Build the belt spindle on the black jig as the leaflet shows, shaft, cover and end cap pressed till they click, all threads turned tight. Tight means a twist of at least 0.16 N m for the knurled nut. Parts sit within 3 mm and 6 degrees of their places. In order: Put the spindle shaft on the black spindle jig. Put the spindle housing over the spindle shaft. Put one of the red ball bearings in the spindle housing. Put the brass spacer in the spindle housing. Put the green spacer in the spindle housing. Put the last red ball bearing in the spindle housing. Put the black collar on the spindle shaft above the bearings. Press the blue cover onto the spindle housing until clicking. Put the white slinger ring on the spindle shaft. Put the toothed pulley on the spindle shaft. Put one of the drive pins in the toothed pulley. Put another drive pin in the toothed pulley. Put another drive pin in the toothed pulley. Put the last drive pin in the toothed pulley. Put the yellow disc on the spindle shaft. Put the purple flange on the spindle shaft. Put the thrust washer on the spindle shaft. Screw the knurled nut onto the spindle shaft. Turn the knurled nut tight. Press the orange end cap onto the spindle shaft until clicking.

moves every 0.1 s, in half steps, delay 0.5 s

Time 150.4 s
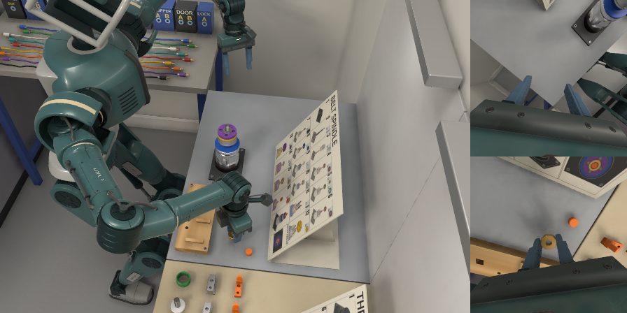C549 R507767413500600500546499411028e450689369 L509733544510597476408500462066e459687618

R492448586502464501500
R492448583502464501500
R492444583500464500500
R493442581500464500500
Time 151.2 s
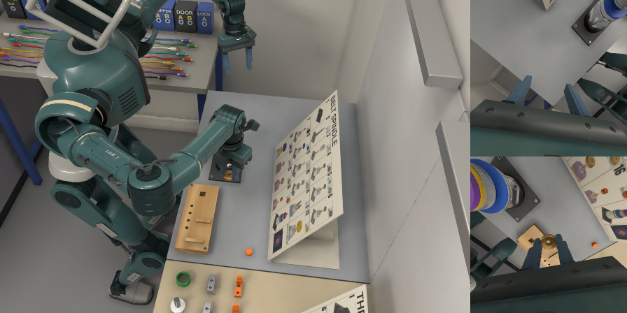C549 R503744449500600500585500447028e465678383 L509733544510597476408500462066e459687618

R495456557503474500500
R497486534501482498500
R498514514500492500500
R500518503
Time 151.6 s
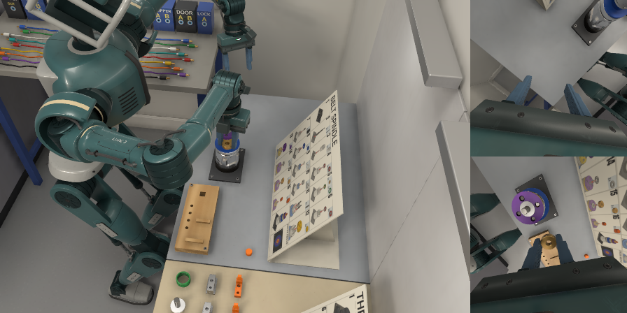C549 R501732466500600499596500471028e472672395 L509733544510597476408500462066e459687618

hold
hold
hold
hold
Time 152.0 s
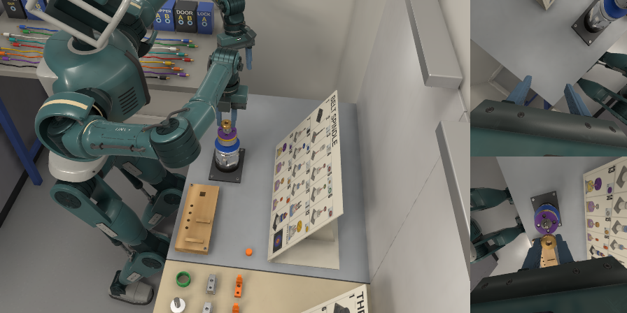C549 R500725476500600500599500487028e476667404 L509733544510597476408500462066e459687618

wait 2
R504500511
R504502522
R503502524
R501502520
R501506511
R500512503
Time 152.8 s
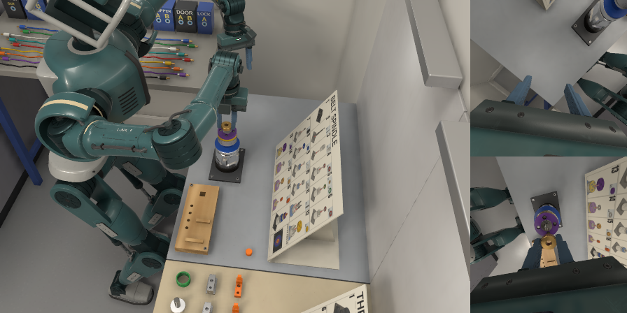C549 R500727476500600500599500487028e476668404 L509733544510597476408500462066e459687618

R500516500
R500516500
R500520500
R500522500
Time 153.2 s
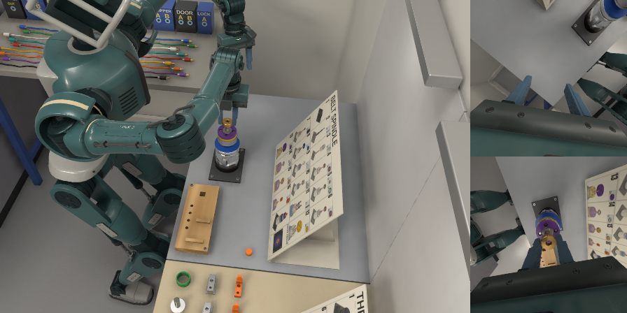C549 R501727481500600500599500487028e478668409 L509733544510597476408500462066e459687618

R500514500
hold
hold
R501504498500542500500
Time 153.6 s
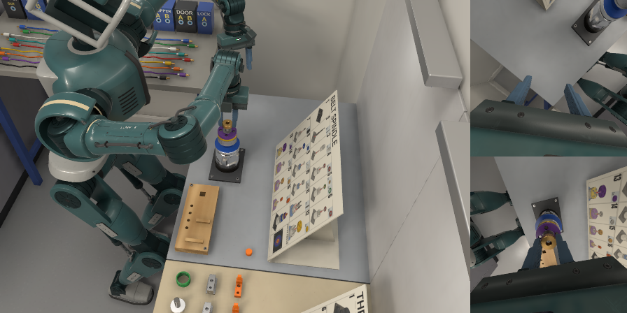C549 R501730481500600500599500487028e479670409 L509733544510597476408500462066e459687618

R501504498498584499500
R501504498498602499500
R501504498498604499500e493476505
R501504498498602499500
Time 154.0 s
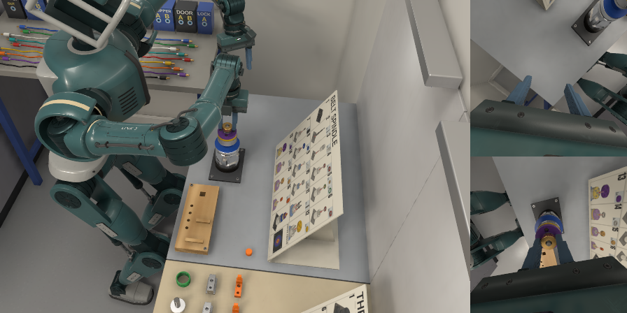C549 R501733481500600500599500487028e479671409 L509733544510597476408500462066e459687618

R500504500498604499500
R498504499498604499500
R498504499498604499500
R498504499499604502500e491472511
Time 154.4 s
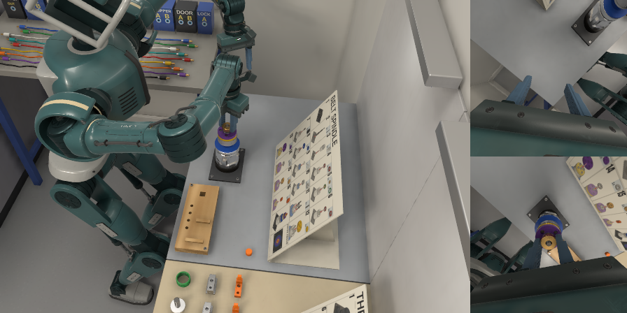C549 R501733481500600500576500435028e479669409 L509733544510597476408500462066e459687618

R500504500499604502500
R500502500497604500500
R499502502498604499500
R499502502500604500500
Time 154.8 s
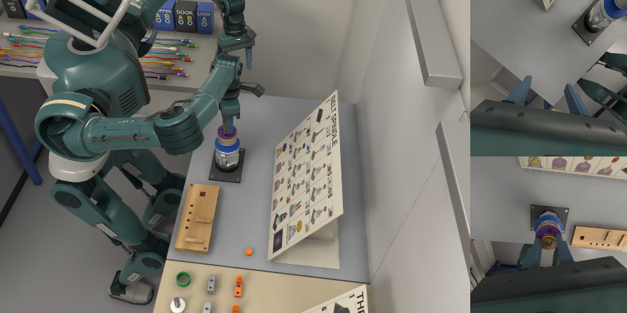C549 R501733481500600501511500401028e477665410 L509733544510597476408500462066e459687618

R499502502500604500500
R499502502499602502500
R499502502499594502500
R499502502500560500500
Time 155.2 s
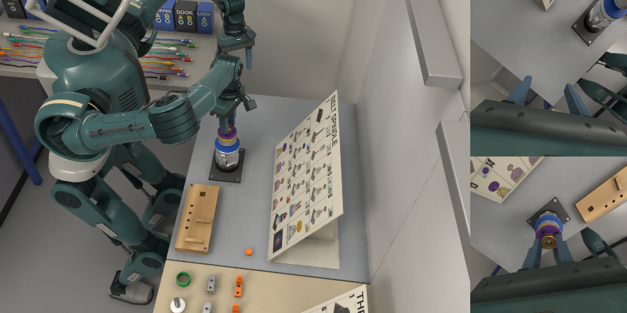C549 R501733481500600500439500421028e475659412 L509733544510597476408500462066e459687618

R500502503500522500500
hold
hold
R502502501500498500511
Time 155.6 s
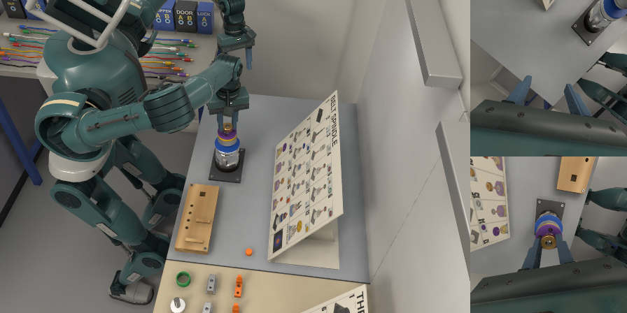C549 R501733481500600500401500484028e473654415 L509733544510597476408500462066e459687618

hold
hold
hold
R500500500500492500500
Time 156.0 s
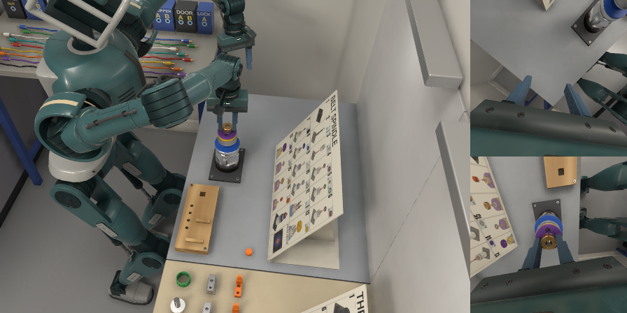C549 R501733481500600500400500503028e472652416 L509733544510597476408500462066e459687618

R499500502502454501500
R500500500502414501500
R501500498500394500500
R500500500500388500500e511524488
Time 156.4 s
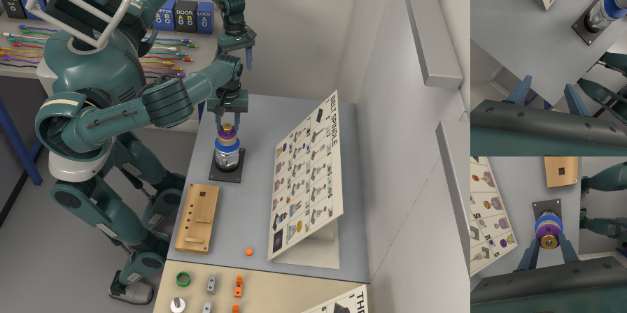C549 R501734481500600500400500502039e472652417 L509733544510597476408500462066e459687618

R499500502500390500500
R500500500502390501500
R501500498502390501500
R500500500500390500500
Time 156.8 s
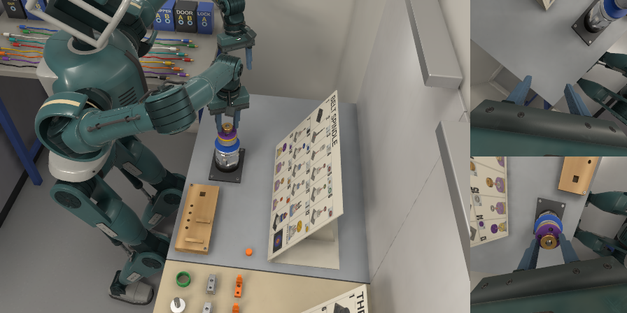C549 R501734481500600500408500460039e474655415 L509733544510597476408500462066e459687618

R499502502500390500500
R500502500502388501500e507520492
R501500498502390501500
R500498500500388500500
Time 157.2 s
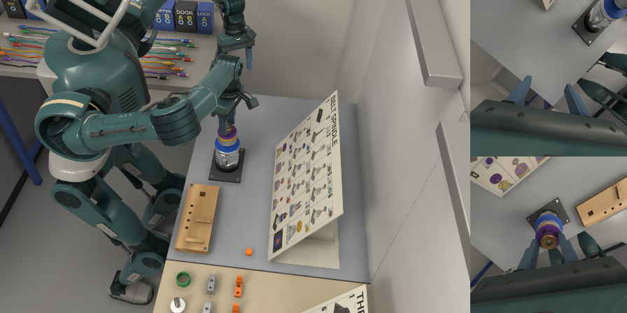C549 R501733481500600500466500406039e476660412 L509733544510597476408500462066e459687618

R499500502500388500500
R500500500502390501500
R500502500502390501500
R500500500500390500500e503514497
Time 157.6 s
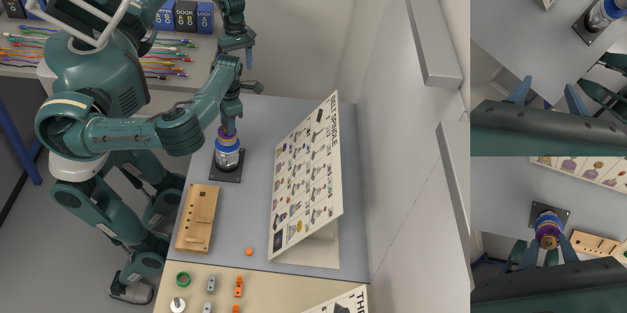C549 R501734481500600500546500411039e478666410 L509733544510597476408500462066e459687618

R500500500500390500500
R500500500500390500500
R500500500502390501500
R500500500502388501500
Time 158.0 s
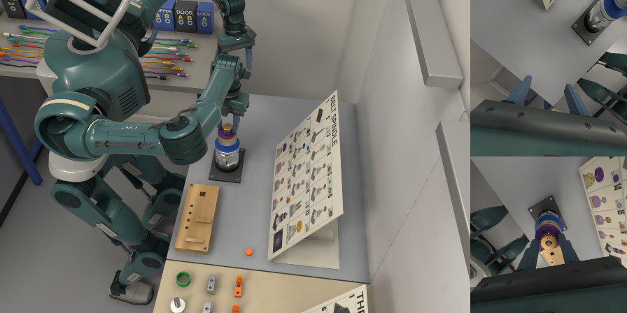C549 R501733481500600500596500473039e479671409 L509733544510597476408500462066e459687618

R502500501500390500500e503510500
R500500500500390500500
R500500500499390502500
R500502500499390502500 L500500500
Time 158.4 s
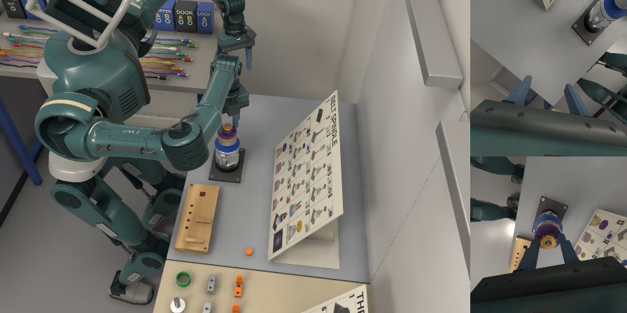C549 R501734481500600500586500552039e480674408 L509733544510597476408500462066e459687618

R500500500500388500500
R500500500502388501500
R500500500502390501500e501510498
R500500500500398500500
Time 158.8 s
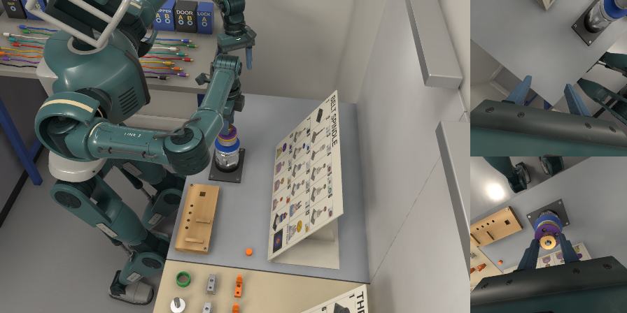C549 R501733481500600500521500598039e481678408 L509733544510597476408500462066e459687618

R500500500500434500500
hold
R500500500500496500500
R500500500
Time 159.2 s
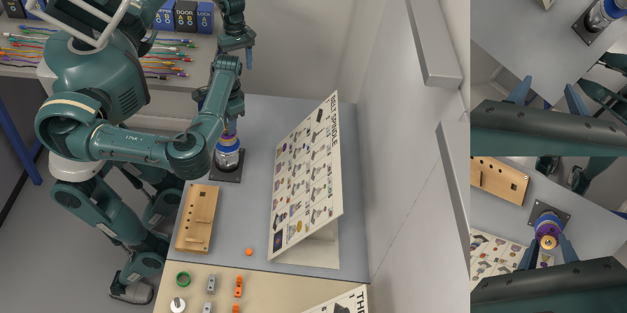C549 R501734481500600500443500582039e481681408 L509733544510597476408500462066e459687618

hold
R500500500500502500478
hold
R500500500500500500500
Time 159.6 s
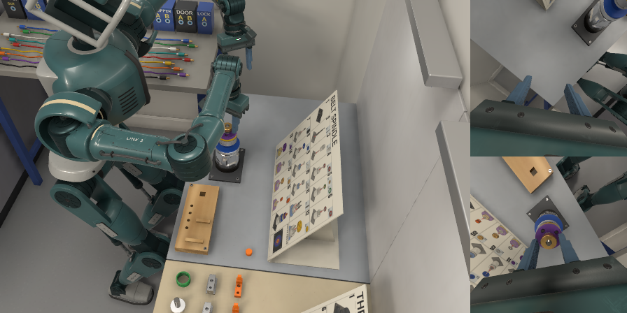C549 R501734481500600500415500553039e482683408 L509733544510597476408500462066e459687618

hold
hold
hold
hold
hold
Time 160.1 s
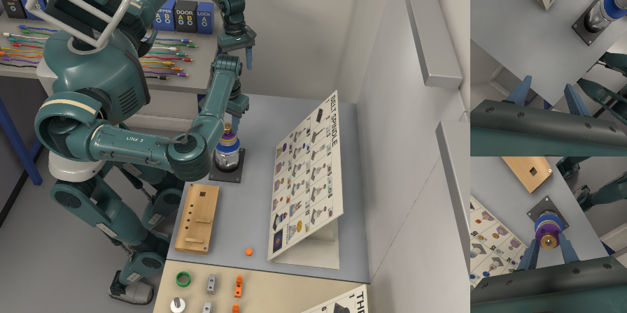C549 R501734481500600500416500554039e482683408 L509733544510597476408500462066e459687618

R500500500500508500500
R500500500500544500500
R500500500500584500500
R500500500498604499500e497482500
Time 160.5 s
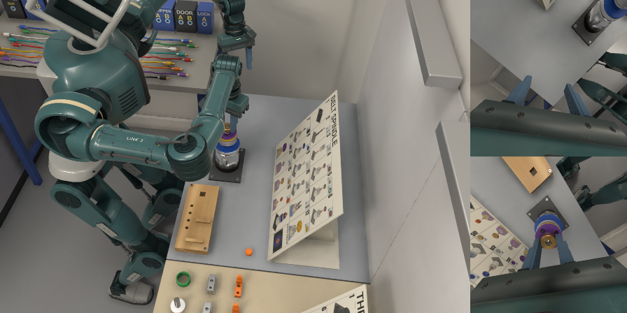C549 R501734481500600500416500553029e482683408 L509733544510597476408500462066e459687618

R500500500498610499500
R500500500500610500500
R500500500500610500500
R500500500498608499500
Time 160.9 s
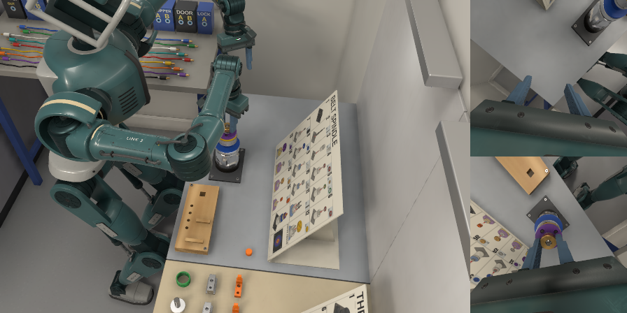C549 R501734481500600500424500564028e482682408 L509733544510597476408500462066e459687618

R500500500498608499500e496480502
R500500500498610499500
R500500500500610500500
R502500501500608500500
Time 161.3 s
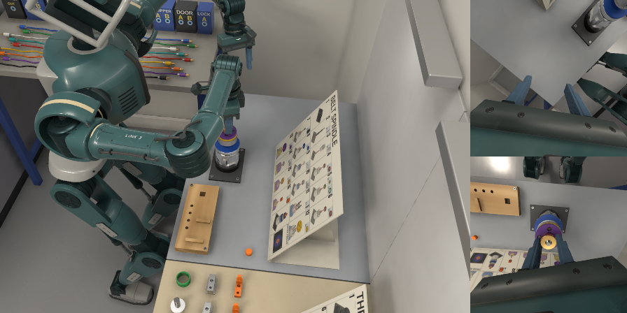C549 R501734481500600500492500600028e481679408 L509733544510597476408500462066e459687618

R502500501500608500500
R502500501498610499500e496478505
R502500501498610499500
R502500501500610500500
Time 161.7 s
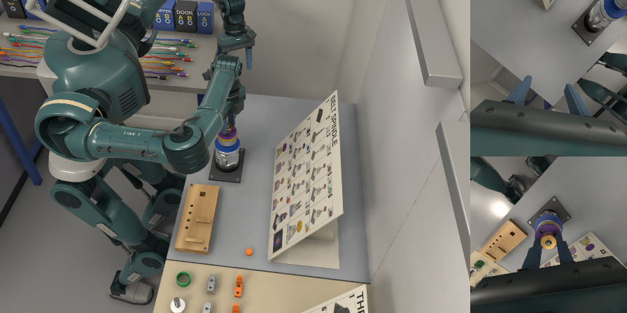C549 R501734481500600500566500575028e480676408 L509733544510597476408500462066e459687618

R502500501500610500500
R502500501498610499500e493476508
R502500501498610499500
R502500501500610497500
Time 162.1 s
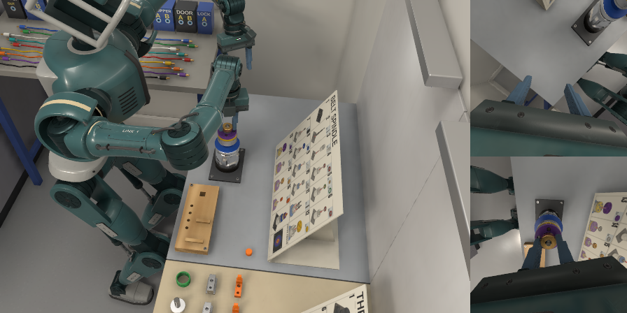C549 R501734481500600500600500505028e480673408 L509733544510597476408500462066e459687618

R502500501500608497500
R502500501498608499500e492472509
R503500500498608499500
R503500500498610499500
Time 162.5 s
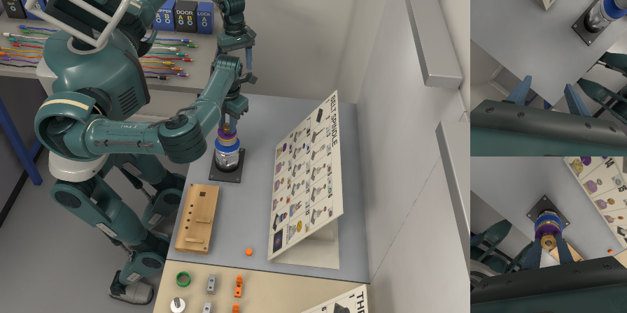C549 R501734481499600500572500431028e479669409 L509733544510597476408500462066e459687618

R503500500498608499500
R503500500498610499500
R501500498497610500500e487468518
R501500498497610500500
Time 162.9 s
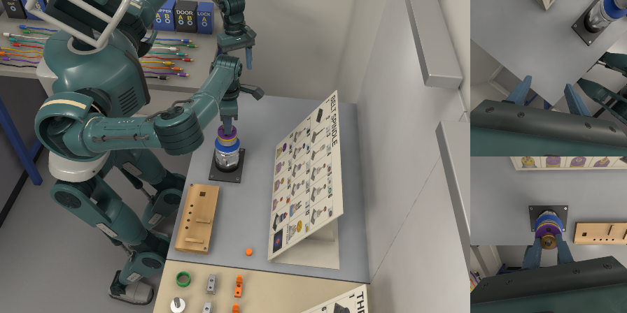C549 R501734481500600500500500400028e477664411 L509733544510597476408500462066e459687618

R501500498497602500500
R501500498500566500500
hold
R501500498500504500500
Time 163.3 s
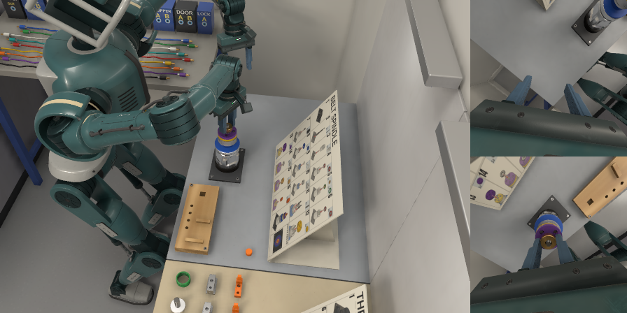C549 R501734481500600501428500431028e475659412 L509733544510597476408500462066e459687618

hold
hold
R501500498500500500510
hold
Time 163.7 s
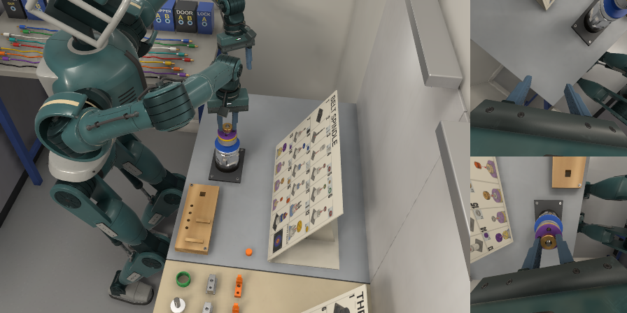C549 R501734481500600500400500491028e473653416 L509733544510597476408500462066e459687618

R500500500
hold
R499500502500492500500
R499500502500454500500
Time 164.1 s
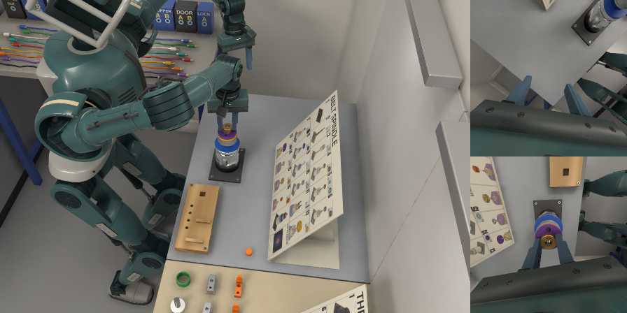C549 R501734481500600500400500493029e473653416 L509733544510597476408500462066e459687618

R500500500500414500500
R501500498500394500500
R500500500500392500500
R500500500500390500500
